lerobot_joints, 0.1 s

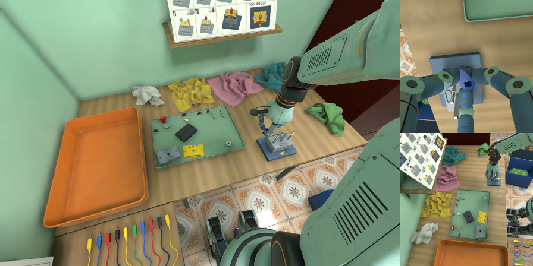R joints 20 4 119 6 47 8, 351 -123 133, 1 1 -100, 86 -52 0, 16, tips 0 -16 147, 14 8 147, -14 8 147. Torso joints 196. Base. Camera 47 197 633, 55 -10 -83, -18 -98 0
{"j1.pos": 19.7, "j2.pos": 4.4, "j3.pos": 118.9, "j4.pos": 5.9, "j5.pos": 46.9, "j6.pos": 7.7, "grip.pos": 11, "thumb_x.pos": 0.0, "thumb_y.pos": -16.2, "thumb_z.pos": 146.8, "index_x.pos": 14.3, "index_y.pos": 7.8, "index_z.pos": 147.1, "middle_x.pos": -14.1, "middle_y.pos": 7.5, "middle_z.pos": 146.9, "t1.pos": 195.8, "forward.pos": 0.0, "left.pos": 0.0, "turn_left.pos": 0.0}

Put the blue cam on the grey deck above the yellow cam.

{"j1.pos": 27.5, "j2.pos": 5.0, "j3.pos": 116.8, "j4.pos": 6.7, "j5.pos": 49.2, "j6.pos": 9.9, "grip.pos": 1, "thumb_x.pos": 0.0, "thumb_y.pos": -14.7, "thumb_z.pos": 146.4, "index_x.pos": 11.2, "index_y.pos": 5.2, "index_z.pos": 145.5, "middle_x.pos": -11.3, "middle_y.pos": 7.3, "middle_z.pos": 145.9, "t1.pos": 195.8, "forward.pos": -0.1, "left.pos": -0.2, "turn_left.pos": 0.0}
